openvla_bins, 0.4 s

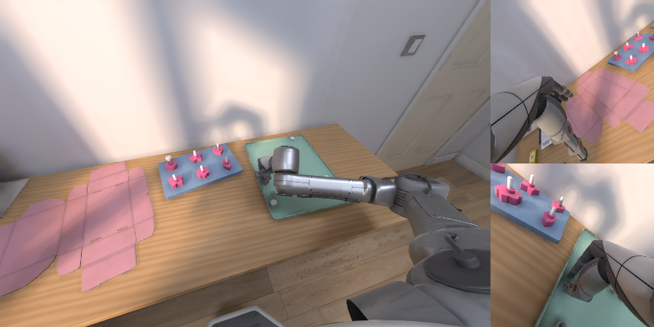R 77 66 755, 0 71 70, -27 -67 69, 4, tips 16 34 134, 17 61 136, 7 47 77, -11 44 69. L -567 118 265, 0 71 70, 26 68 -69, 104, tips 9 10 133, 25 -112 135, 7 -113 135, -11 -113 131. Base. Head -15 44. Camera 596, 0 -71 -70

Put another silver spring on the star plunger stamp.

127 124 124 128 128 128 0 128 128 128 128 128 128 128 128 125 128 129 125 128 128 128 128 128 128 255 128 128 128 128 128 128 128 128 128 128 128 128 128 128 128 128 128
